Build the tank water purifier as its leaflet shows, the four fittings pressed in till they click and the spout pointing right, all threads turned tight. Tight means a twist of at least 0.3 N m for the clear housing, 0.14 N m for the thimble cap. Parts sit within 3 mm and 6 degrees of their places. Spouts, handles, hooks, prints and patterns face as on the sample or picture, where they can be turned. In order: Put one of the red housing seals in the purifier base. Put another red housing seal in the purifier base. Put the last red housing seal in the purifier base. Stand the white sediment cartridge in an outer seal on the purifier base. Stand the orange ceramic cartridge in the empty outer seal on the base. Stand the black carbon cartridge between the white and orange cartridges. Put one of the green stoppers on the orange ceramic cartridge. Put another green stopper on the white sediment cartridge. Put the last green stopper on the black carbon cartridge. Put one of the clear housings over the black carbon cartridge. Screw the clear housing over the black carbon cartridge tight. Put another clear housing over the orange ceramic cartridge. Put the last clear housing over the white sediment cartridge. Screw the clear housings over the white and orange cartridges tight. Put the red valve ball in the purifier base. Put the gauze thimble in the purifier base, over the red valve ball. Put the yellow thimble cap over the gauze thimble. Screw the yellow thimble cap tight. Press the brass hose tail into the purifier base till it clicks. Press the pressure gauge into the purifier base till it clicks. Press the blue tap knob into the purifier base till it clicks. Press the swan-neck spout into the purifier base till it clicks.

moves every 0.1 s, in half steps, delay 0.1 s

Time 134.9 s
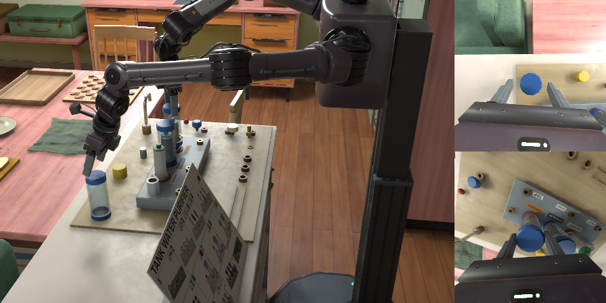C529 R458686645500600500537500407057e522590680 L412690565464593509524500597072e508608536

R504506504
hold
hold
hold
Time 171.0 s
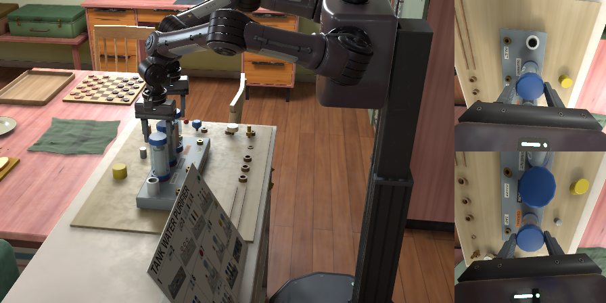C529 R458690645500600500401500515057e520600683 L452690601500600500407500536057e506592555

R504498502500614500500e497504488 L502498500500614502500e497510506
R504498502500614500500e497506490 L502498500500614500500e499504508
R504498502500614500500e497506490 L502498500500614502500e499502510
R504498502500614500500e497504490 L502498500500614502500e499504506
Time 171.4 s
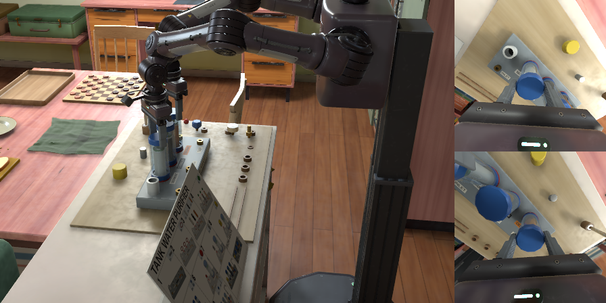C529 R458690645500600500448500585057e520600683 L452690601500600500468500595057e506592555

R504498502500614500500e497510492 L502498500500614500500e497510506
R504498502500610500500 L502498500500610500500
R504498502500598500500 L502498500500598502500e499504508
R504498502500582500500 L502498502500582502500
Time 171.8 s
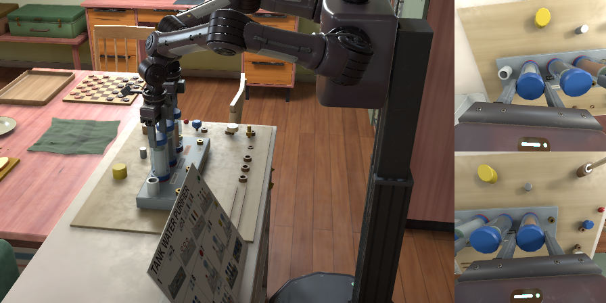C529 R458690645500600500528500596057e520603684 L452690601500600500549500587057e506592555

R504498502500550500500 L502498502500548500500
R504498502500522500508
hold
hold
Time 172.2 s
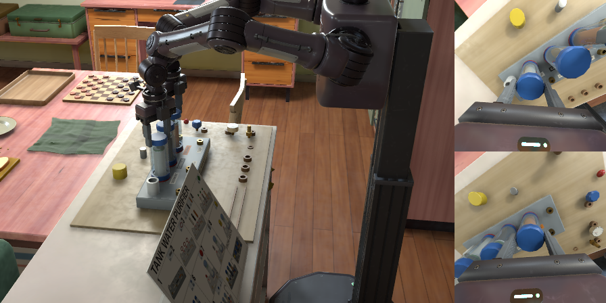C529 R458690645500600500553500585057e520605684 L452690601500600500572500569057e507592556

hold
hold
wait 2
L502498502500502502509
hold
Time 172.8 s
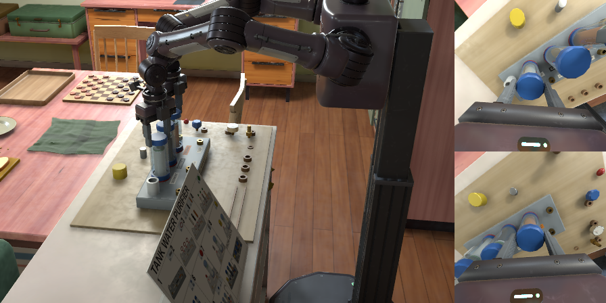C529 R458690645500600500553500585057e520605684 L452690601500600500572500569057e507592556

hold
L502498500500502500500
L504498500500484500500
L504498500500450500500
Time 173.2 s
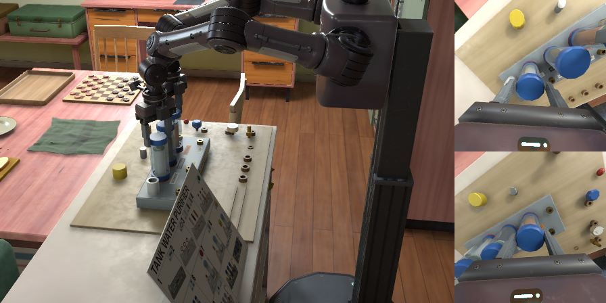C529 R458690645500600500554500584057e520605684 L452690601500600500571500570066e507592556

L504500500500420500500
L504500502500400500500
L504498502500390500500
L504498500500386500500
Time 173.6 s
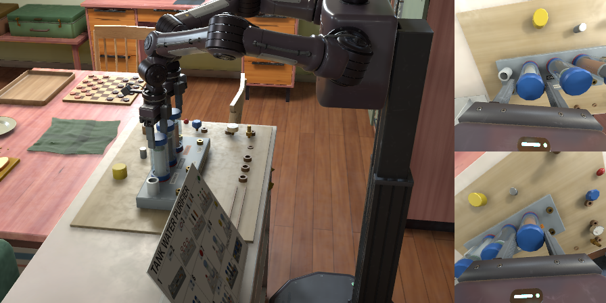C529 R458690645500600500554500584057e520605684 L452690601500600500515500599066e505597553

L504500500500386500500e497512506
L504500500500388500500e497500514
L504496502500388500500e497504512
L504498502500386500500e497506512
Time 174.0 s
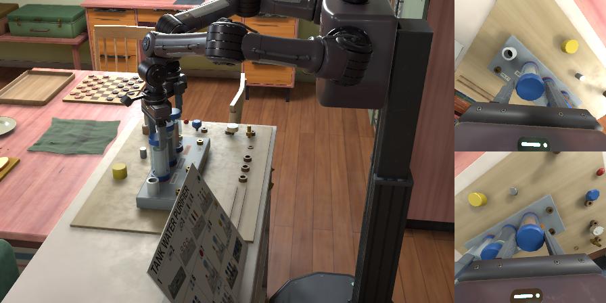C529 R458690645500600500554500584057e520604684 L452690601500600500434500575066e505599553

L504500502500386500500e499502510
L504498502500388500500e497506512
L504498500500388500500e497504512
L502498500500386500500e499504508
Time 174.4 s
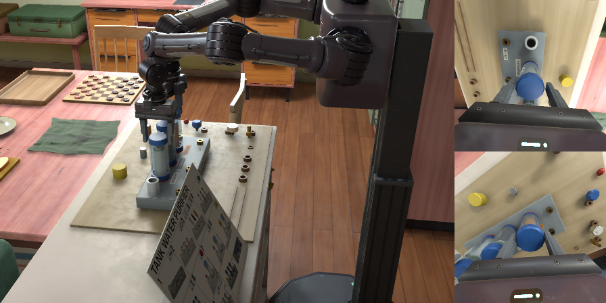C529 R458690645500600500554500584057e520604684 L452690601500600500400500497066e505599553

L502498502502386500500e499506506
L504500502500386500500e499504510
L504498500500396500500e497506510
L504498502500408500500e499502508
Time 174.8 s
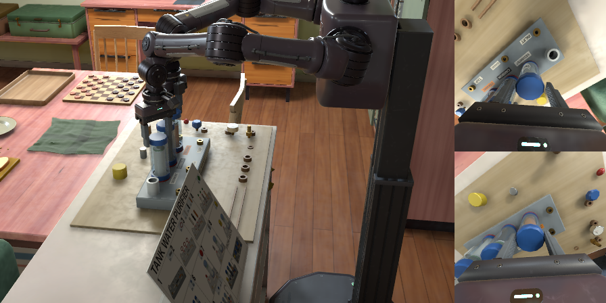C529 R458690645500600500554500584057e520605684 L452690601500600500437499422066e505599553

L504498500500436500497
L504498502500472500496
hold
hold
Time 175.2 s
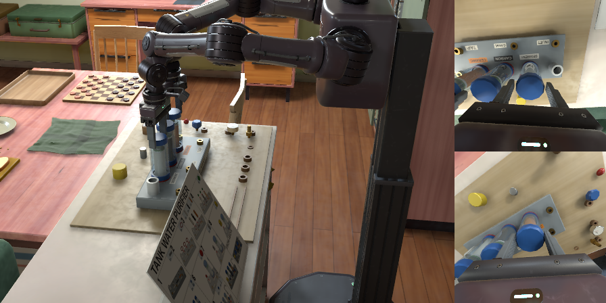C529 R458690645500600500554500584057e520604684 L452690601500600500471500404066e505599553

L502498500500500500497
hold
L504498502500500500497
L504498502
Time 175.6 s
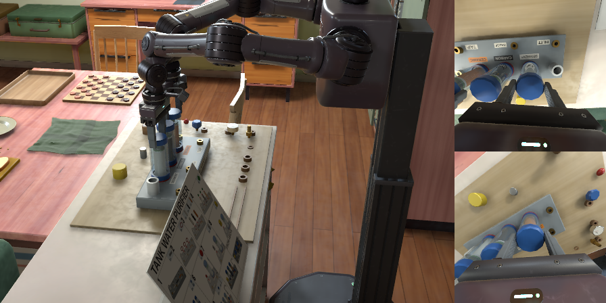C529 R458690645500600500554500584057e520604684 L452690601500600500471500404057e505599553

hold
hold
L504498500500516500500
L504498500500546500500e501488514
L504498500500574500500
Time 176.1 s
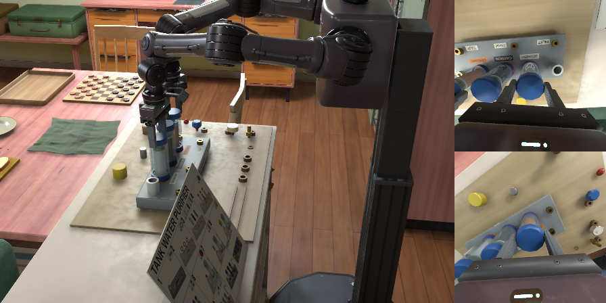C529 R458690645500600500554500584057e520605684 L452690601500600500463500407058e505598553

L504498500500594500500
L504498500500604500500
L504498500500608502500
L504498500500608502500
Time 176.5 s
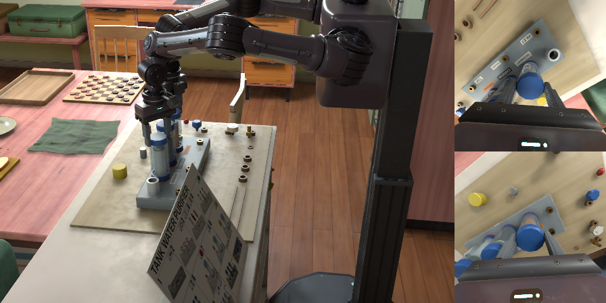C529 R458690645500600500554500584057e520605684 L452690601500600500412500453058e506594555

L502498500500608500500e499500510
L502498500500608500500
L502498500500608502500e499502508
L502498500500608502500e497510506
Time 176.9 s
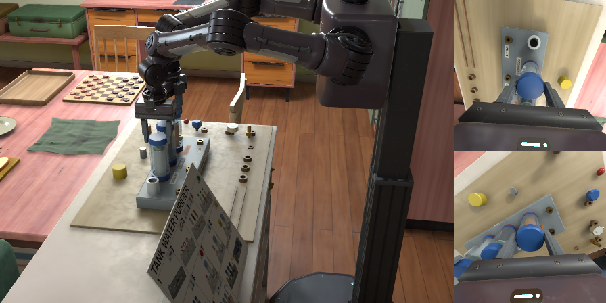C529 R458690645500600500554500584057e520605684 L452690601500600500405500530058e506592555

L502500500500608500500
L502500500500608502500e499500510
L504500502500608502500e497510506
L504500502500608502500e495512508
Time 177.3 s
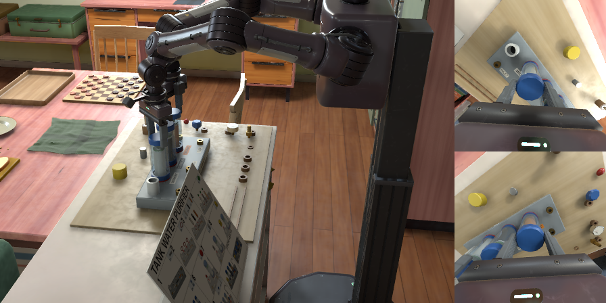C529 R458690645500600500554500584057e520605684 L452690601500600500455500589058e506593555

L504498502500608502500e497506508
L504498502500602502500e499502508
L504500500500590502500
L504500500500564500500e497508508
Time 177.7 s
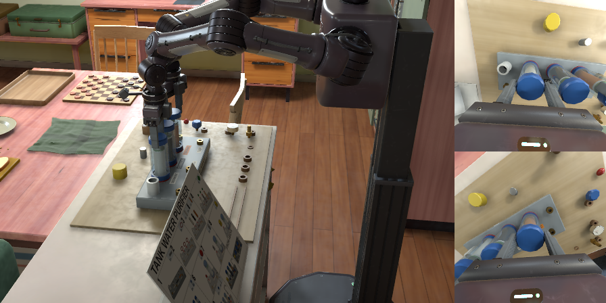C529 R458690645500600500554500584057e520605684 L452690601500600500528500596058e507592556

L504498500500530500500
hold
L504498500500504500500
hold
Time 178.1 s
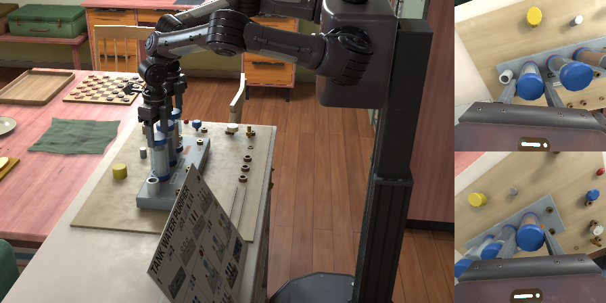C529 R458690645500600500554500584057e520604684 L452690601500600500547500589057e506593555

hold
hold
L502498500500518500497
L502498500500534500500
L504498500500538502500e497508506
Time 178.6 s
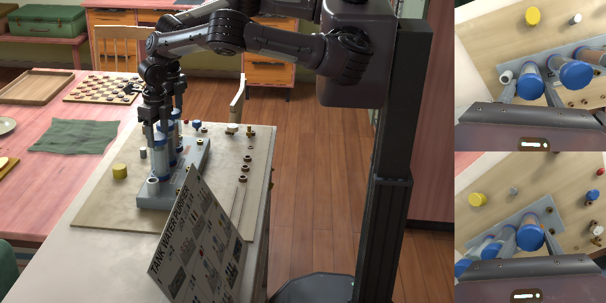C529 R458690645500600500554500584057e520604684 L452690601500600500554500584058e506592556

L506498499500538500500
L504498500500528500507
hold
hold
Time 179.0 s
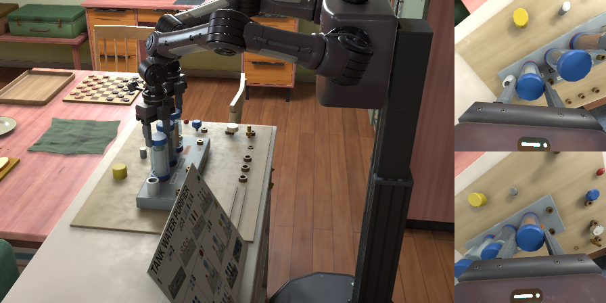C529 R458690645500600500554500584057e520604684 L452690601500600500568500573058e506593555

hold
hold
hold
hold
R504498502500504502510 L504498500500504500510
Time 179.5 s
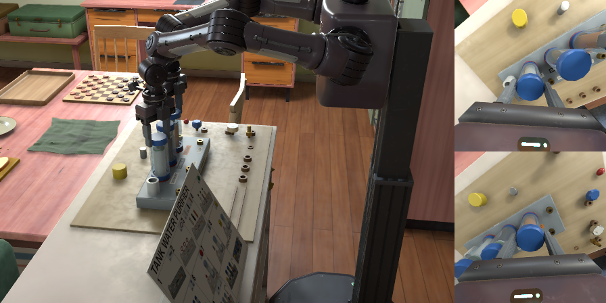C529 R458690645500600500554500584057e520604684 L452690601500600500569500572064e506593555

R504498502500504502508 L504498500500504500509
R504498502500504500500
hold
hold
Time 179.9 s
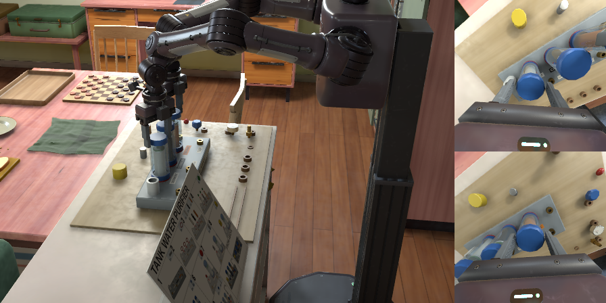C529 R458690646500600500555500584065e520604684 L452690601500600500570500572067e506593555

hold
R504492500 L504488500
R504478500 L504470500
R504460502e503472490 L509446491500496500500
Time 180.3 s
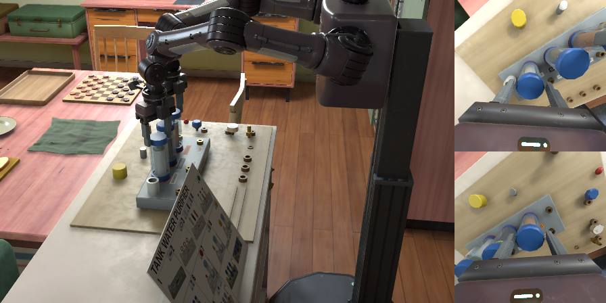C529 R458688645500600500555500583065e520604684 L452687601500600500570500571066e507591555

R504442502e507452485 L522424478500490500500
R506438499e509450483 L540418456500484500500
R506452499e507466483 L557424435500474500500
R506472499 L566432422500468500500
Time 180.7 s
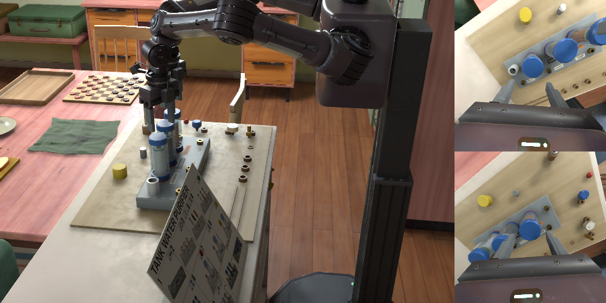C529 R458677646500600500555500583065e522593683 L459671592499600500560500580066e513582542

R504488500 L567434420500468498500e554460421
L566436424500468498500e563454434
L564436428500470498500e565462440
L555448441498474498500e554474453
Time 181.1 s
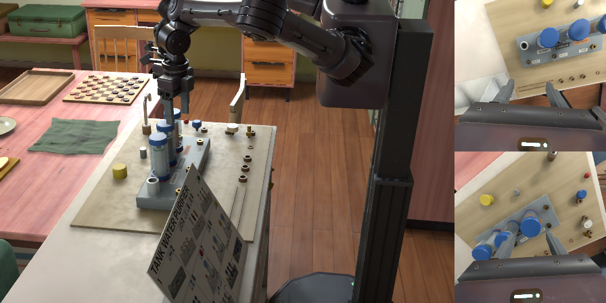C529 R458675645500600500555500583065e522592683 L473656575499600501540500592066e528573523

L541462458498482498500e540478475
L524478476500490498500e523482490
L509490491
hold
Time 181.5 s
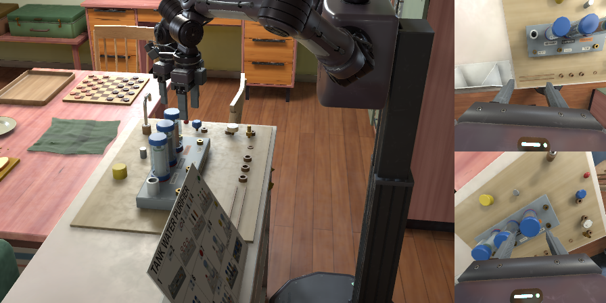C529 R458675645500600500555500583065e522592683 L479651568500600501531500595066e535570519

hold
hold
B500502504
B502507514
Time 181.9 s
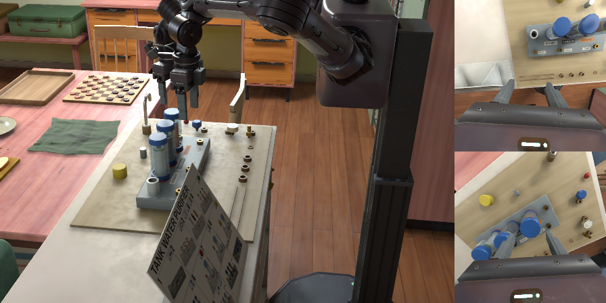C529 R458675645500600500555500584065e522592682 L479651568500600500531500595066e535570518

B503514527
B504520541
B505526553
B506531562
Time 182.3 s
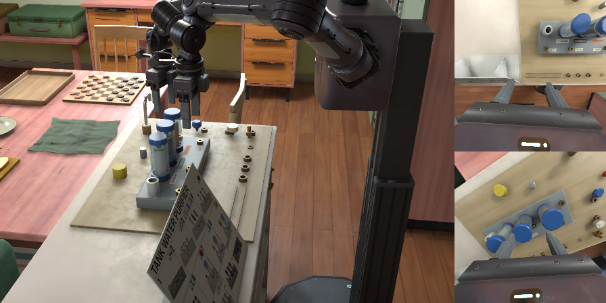C529 R453675620500600500545500590065e512592664 L483651546500600500519500598066e544570503

B507534568
B507535571
B506535571
B506534567
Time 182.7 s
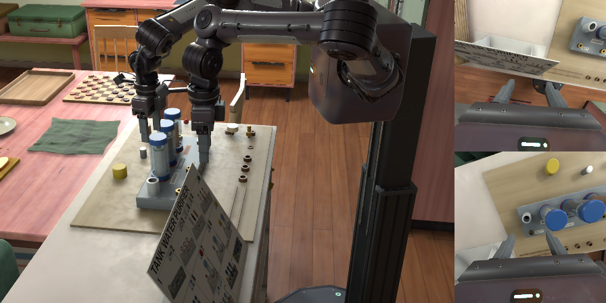C529 R451675571500600500524500597065e499592628 L496651505500600500498500600066e566570477

B505530561
B505526553
B504520542
B503514529
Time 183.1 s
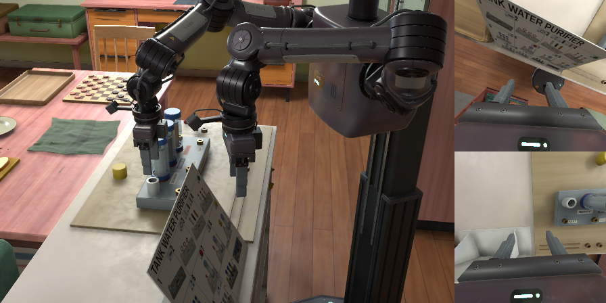C529 R458675534500600501508499600065e495592599 L513651477500600501481499598066e586570462

B501507514
hold
hold
hold
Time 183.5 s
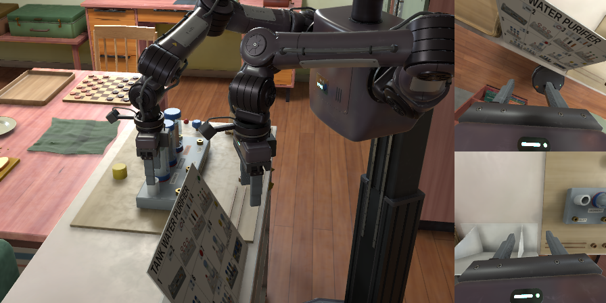C529 R459675530500600500505500600065e495592595 L516651474500600500479500598066e589570460

hold
L504500495500498500500
hold
hold
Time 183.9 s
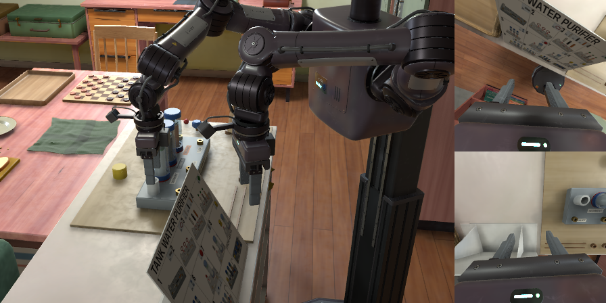C529 R459675529500600500505500600065e495592594 L516651474500600500478500597066e589570460

L502498505
hold
hold
E491500
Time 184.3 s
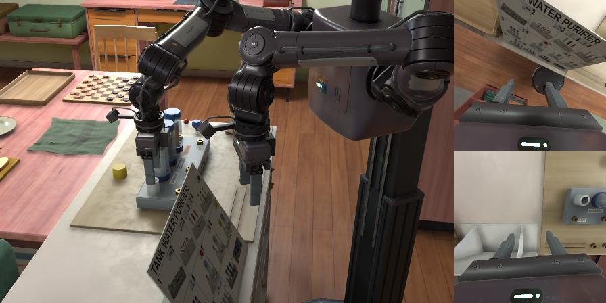C529 R459675530500600500505500600065e495592594 L516651474500600500478500598066e589570460

E467499
E434498
E401496
E379495
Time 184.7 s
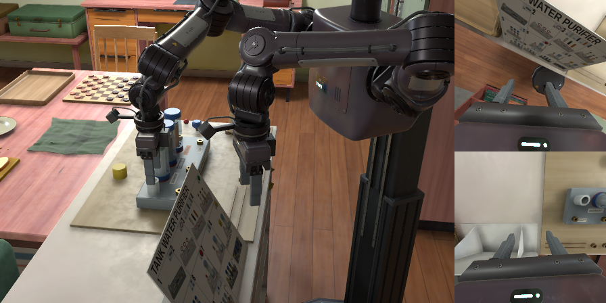C529 R459675530500600500505500600065e495592594 L516651474500600500478500597066e589570460

E370495
E378495
E400496
E434497
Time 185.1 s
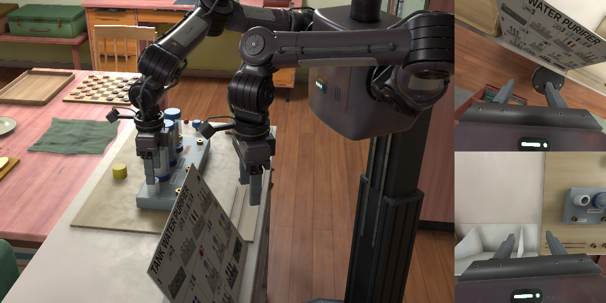C529 R459675530500600500505500600065e495592594 L516651474500600500478500598066e589570460

hold
hold
hold
hold
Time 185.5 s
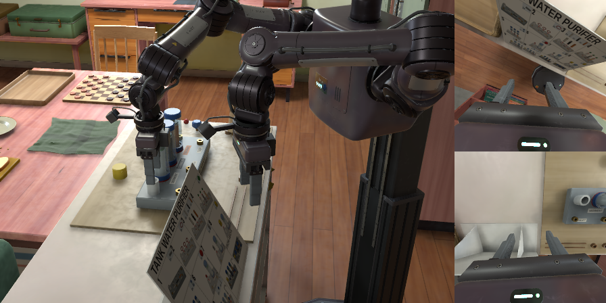C529 R459675530500600500505500600065e495592594 L516651474500600500478500598066e589570460

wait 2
R508500523500498500497
R514504549
R522508578501496497500
R527512604500494496500
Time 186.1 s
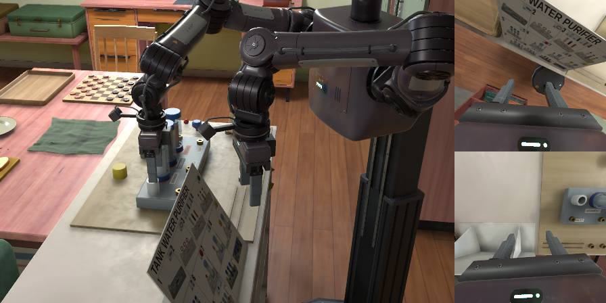C529 R461676536500600500504500600065e491591606 L516651473500600500478500597066e589570460

R532516618500492496500e483500610
R532520620502492495497e498488603
R534524619502492495500e506492597
R536528618502492495497e510506599
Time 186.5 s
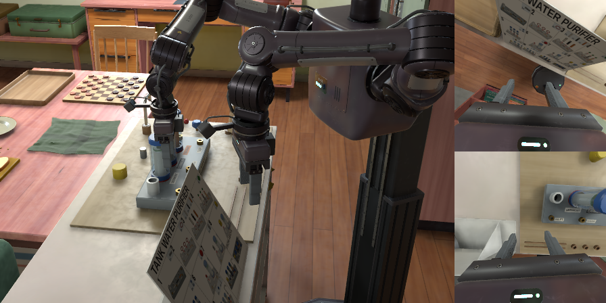C529 R467680562503600501498499600059e490590631 L516651474500600500478500598066e589570460

R534534614503492496500e514516595
R534538614503492496497e521520590
R534538614500492496500e529524593
R532538613500492496497e536524589
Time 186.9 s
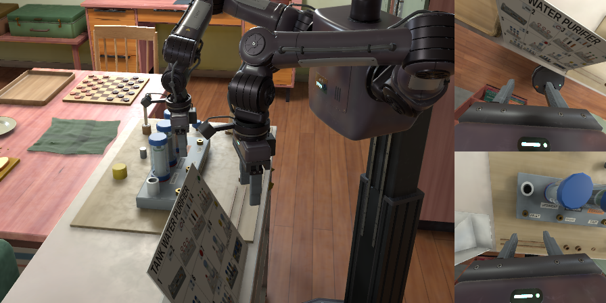C529 R474688587506600502492498600053e496594654 L516651474500600500478500598066e589570460

R533540615503492496500e541534587
R534538613503492496497e548540583
R534538613500492496500
R534538613500492496497
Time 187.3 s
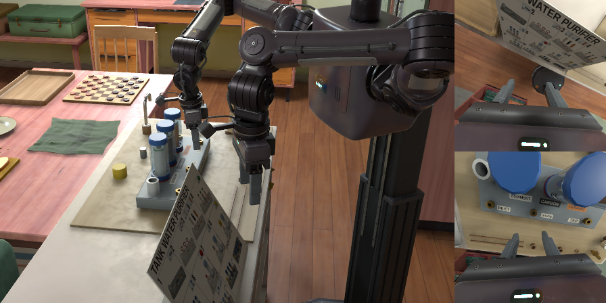C529 R482698616509600503485498599047e508603675 L516651474500600500478500598066e589570460

R534538613501492497500
R530538614503492496497
R521536614503492496500
R511532617501492497500e568532536
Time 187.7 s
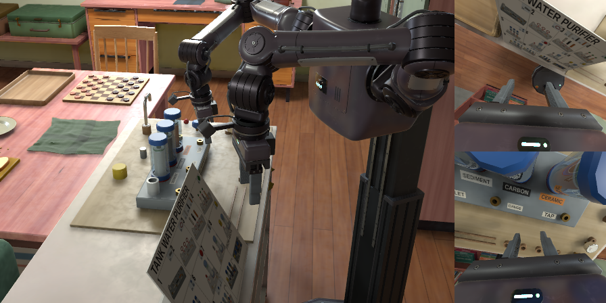C529 R488706638511599504479498598041e526614690 L516651474500600500478500598066e589570460

R497526619501492497500e554514525 Le494496501
R483522619501492497500
R468518619502492495500
R457510614501492497497
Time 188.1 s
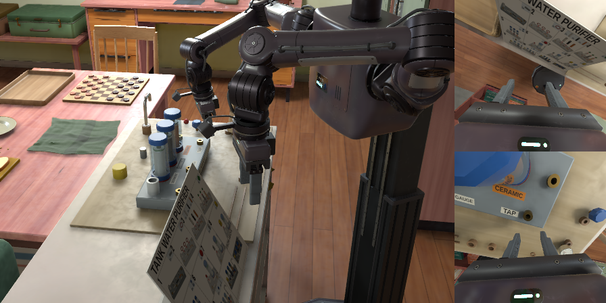C529 R486712665514599505474499596041e535616693 L516651474500600500478500598066e588570460

R450508610501490497500
R449508608501490497500
R448506609501492497500
R450506608501492497500
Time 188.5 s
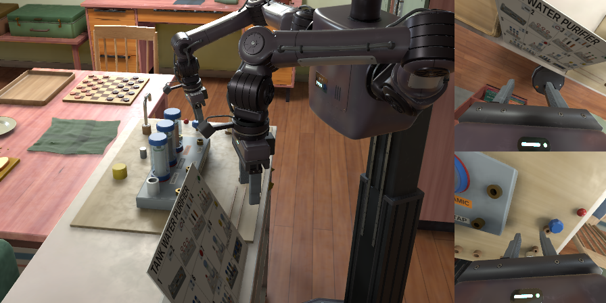C529 R475714691517598506467500594038e528614690 L516651474500600500478500598066e589570460

R451506601502492499500
R456508589502494499500
R467514560502494499500
R478518528
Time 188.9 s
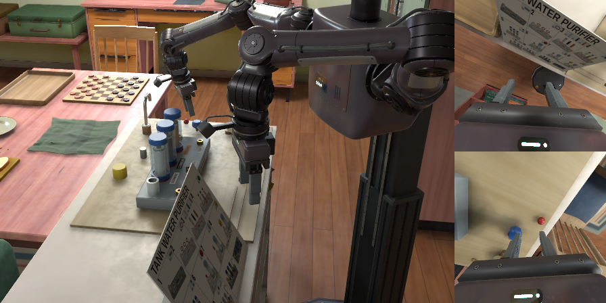C529 R465717712519598507463501593038e512617680 L516651474500600500478500598066e589570460

R493512508
hold
hold
hold
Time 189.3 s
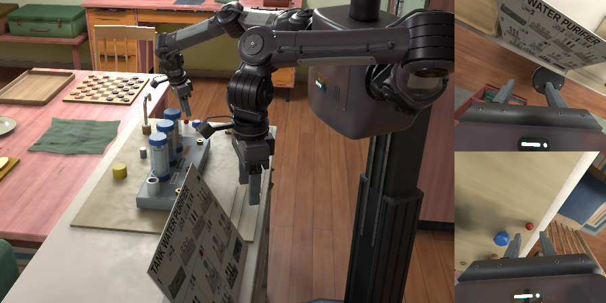C529 R463719715519598507462501592038e510619678 L516651474500600500478500598066e589570459

hold
hold
hold
hold
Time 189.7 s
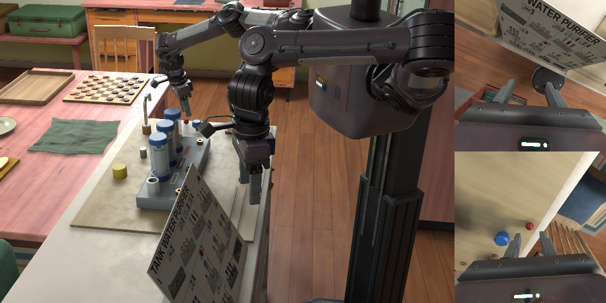C529 R463719715519598508462500592038e510619678 L516651474500600500478500598066e589570460

hold
hold
hold
R505496496
R504496494
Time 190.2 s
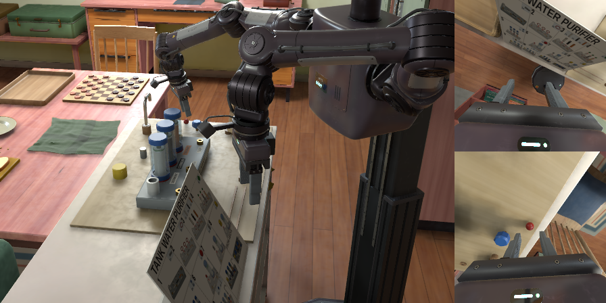C529 R463719715519598508462500592038e510619678 L516651474500600500478500598066e589570460

hold
hold
R504498498
R504506498
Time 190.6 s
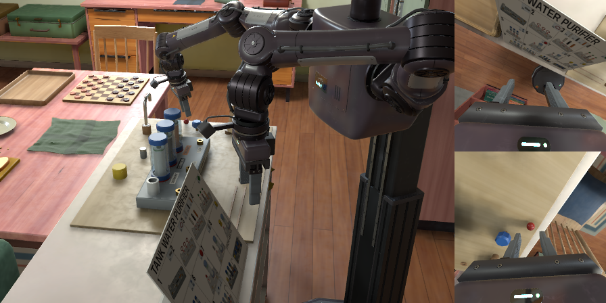C529 R463719714519598508462500592038e510619678 L516651474500600500478500598066e589570460

R504516498
R502526499
R502530499
R504528498
